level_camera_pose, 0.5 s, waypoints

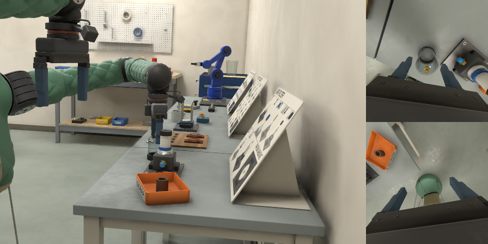R -246 105 825, 0 100 0, -41 0 -91, 110. L -78 290 1309, 0 100 0, 25 0 -97, 73. Camera 1166, 1 17 98, 100 -5 0
R438526456500600500459500409110 L481573577500600500525500403073

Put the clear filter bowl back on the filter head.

L481580577500600500525500403073
